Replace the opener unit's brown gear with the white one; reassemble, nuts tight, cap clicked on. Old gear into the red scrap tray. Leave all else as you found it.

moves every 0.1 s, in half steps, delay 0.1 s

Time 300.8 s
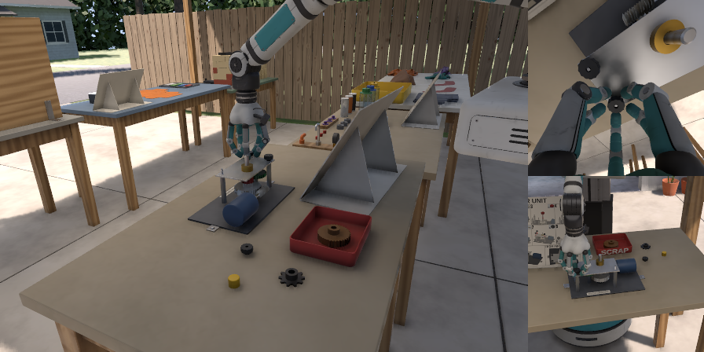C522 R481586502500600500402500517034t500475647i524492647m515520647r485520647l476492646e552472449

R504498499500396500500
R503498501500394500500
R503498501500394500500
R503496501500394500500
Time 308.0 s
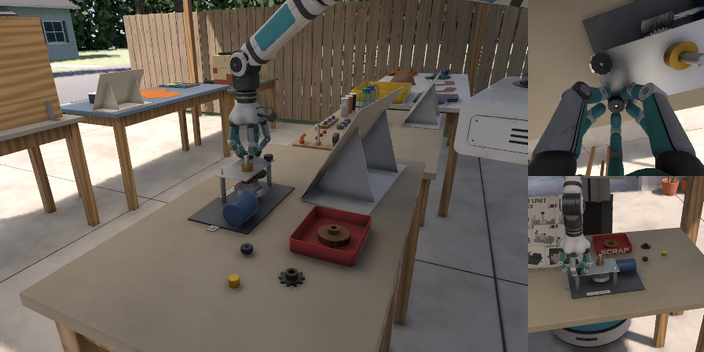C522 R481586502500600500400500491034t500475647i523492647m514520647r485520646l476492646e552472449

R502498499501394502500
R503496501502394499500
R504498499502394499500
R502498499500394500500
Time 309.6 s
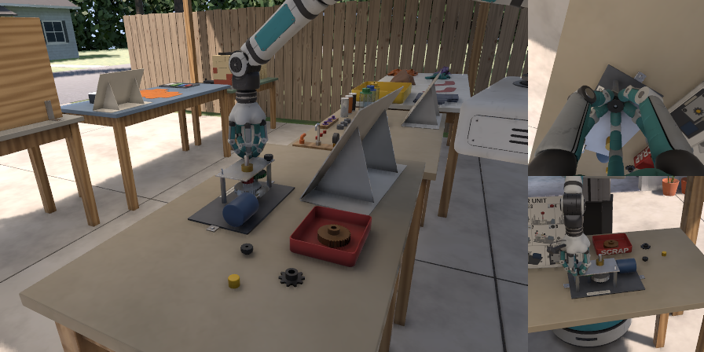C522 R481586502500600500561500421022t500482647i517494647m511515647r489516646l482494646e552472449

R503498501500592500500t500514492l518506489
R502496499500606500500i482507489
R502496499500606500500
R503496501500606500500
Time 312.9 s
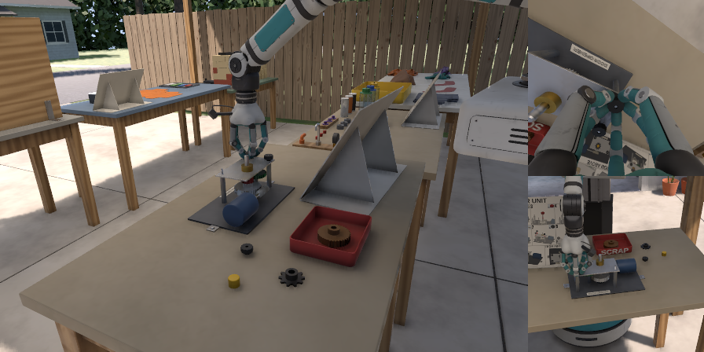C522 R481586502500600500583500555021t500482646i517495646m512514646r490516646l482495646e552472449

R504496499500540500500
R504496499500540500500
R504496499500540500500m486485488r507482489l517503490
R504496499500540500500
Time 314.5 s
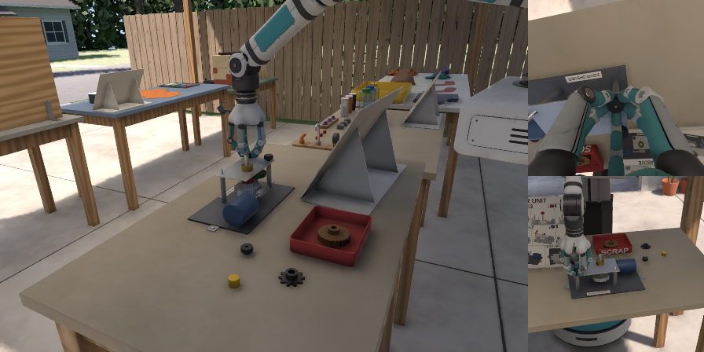C522 R481586502500600500600500501021t500482646i517495646m511514646r490516646l482494646e551472449

hold
Rt501511494i487507492m489490492r504485492l514501493
Rt500504498i495503498m496497498r501495498l505500498
Rt500499500i501500500m500501500r499500500l499500500
Rr499500500
R504498499t500499500m500501500r499500500l500499500
Ri501500499l500499499
Rt500497499i503500499m501502499r498502499l498498499
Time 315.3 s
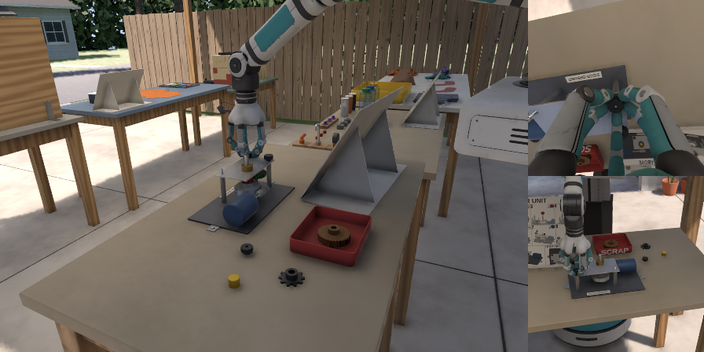C522 R481586502500600500600500501025t500479647i519494647m513515647r489518646l480494646e551472449

Rt500496499i504499499m502504499r497503499l496498499
Ri503499500m502503500
Rm501503501r498501501l498499501
R503496501500496500500t500498501i502499501m501503501r498501501l498499501
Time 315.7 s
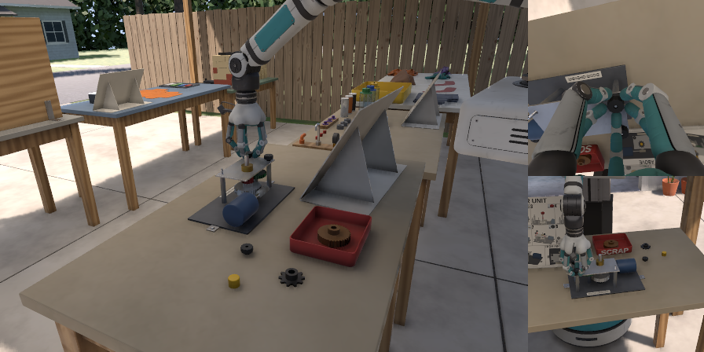C522 R481586502500600500600500500032t500476646i523493646m515518646r486520645l477493645e551472449

R503482501500484500500
R502466499498472501500
R502446496499462503500
R505434487500454500500
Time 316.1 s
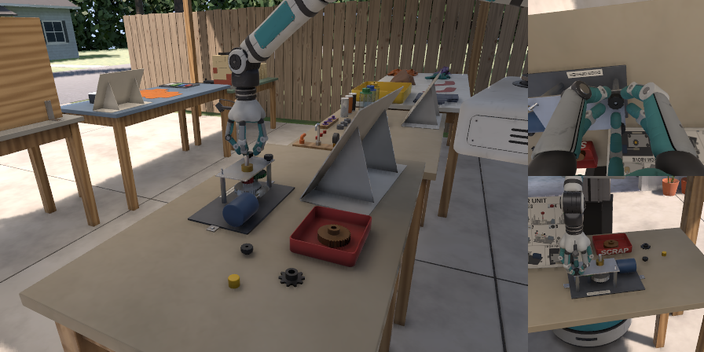C522 R481582502500600500599500515036t500474647i524493646m515521647r485520646l476492646e553468448

R506438462500448500500
R506456435500446500500
R505478412500442500500
R505494397500438500500
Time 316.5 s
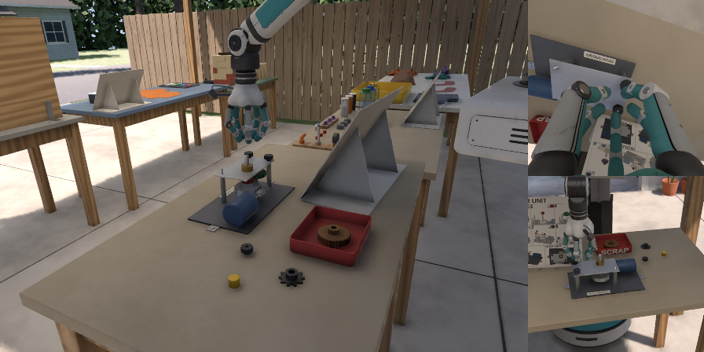C522 R481571492499600500586500551036t500474647i524493646m515521647r485521646l476492646e555455441

R505506390499434498500
R508510391499432498500
R508514391500432500500
R506514392498430501500
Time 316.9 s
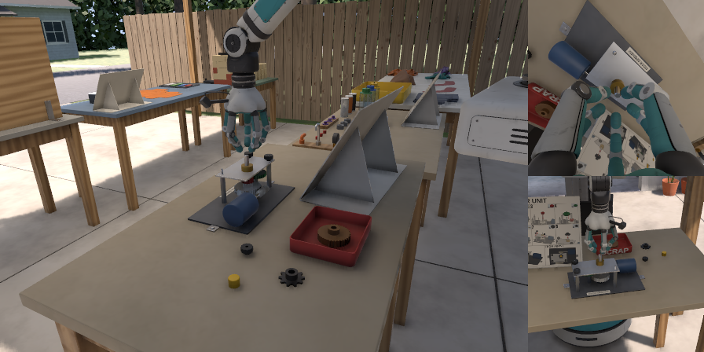C522 R482573469500600500552500586036t500474647i524492646m515521647r485521646l476492646e555448430

R506514392498430501500
R506512392500430500500
R508514391500430500500
R508514391500432500500
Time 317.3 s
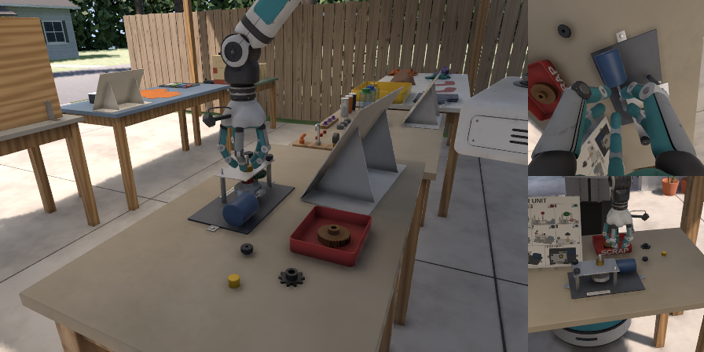C522 R482576445500600501502499600036t500474647i524492646m515521647r485521646l476492646e554444419

R509516392499434498500
R505522395499436498500
R505540405498440501500
R506558416498444501500
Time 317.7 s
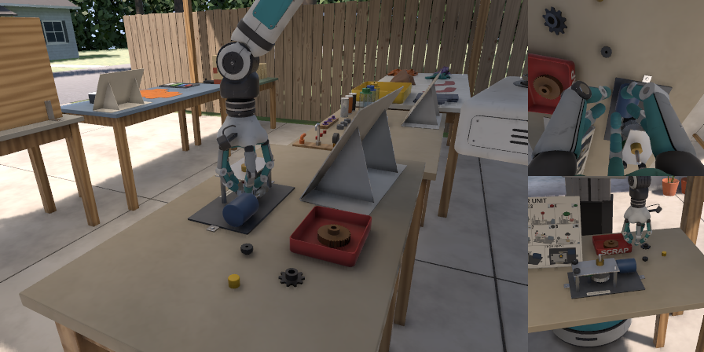C522 R482581423500600501455499589036t500474647i524492646m515521647r485521646l476492646e551444409

R506574438498448501500
R503578462500452500500
R503564483500458500500
R503544493498464501500
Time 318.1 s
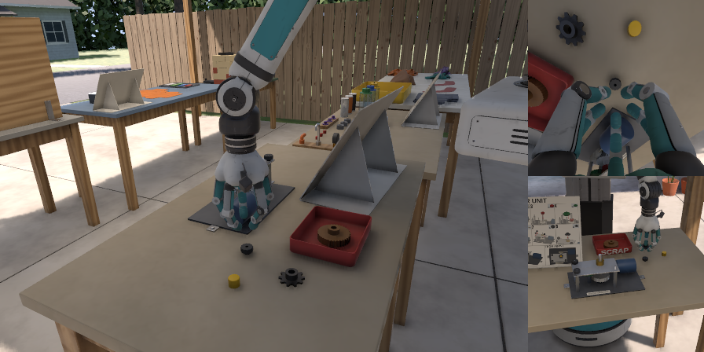C522 R483597411500600501425500566036t500474647i524492646m515521647r485521646l476492646e544453405

R503522498498480501500
hold
hold
R503498501500500500500
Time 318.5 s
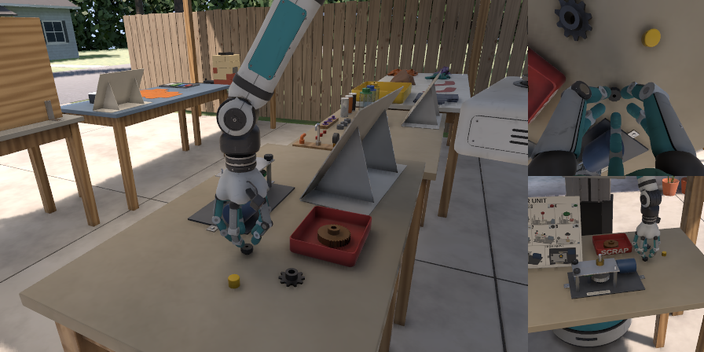C522 R483601410500600500417500556036t500474647i524492646m515521647r485521646l476492646e543455405

hold
R506506501
R507516503
R507526503
R504528502t500502499i499500500m498498499r501499500l501501500
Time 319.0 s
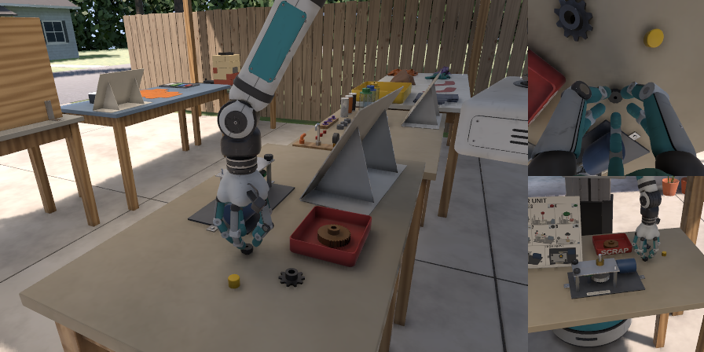C522 R483604411500600500417500556036t500474647i524492646m515521647r485521646l476492646e541458406

R503524501t500506499i495501500m496495499r503497500l504502500
R503514501t500505500
R503506501t500504500i495501500m497496500r503496500l504501500
Rt500504500i495502500m498496500r503496500l504501500
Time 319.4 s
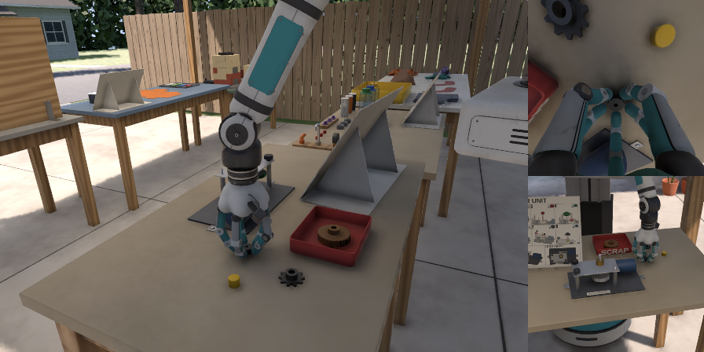C522 R483608411500600500417500556027t500479646i520493647m512517646r487518646l479493646e540461406

Rt500505500i495502500m497496500r503496500l504501500
Rt500499500i500500499m501500500r499500500l505501500
Rt500503498i495502497m497496498r503496498l504501498
Rt500508495i488504493m493490493r507490493l510503494
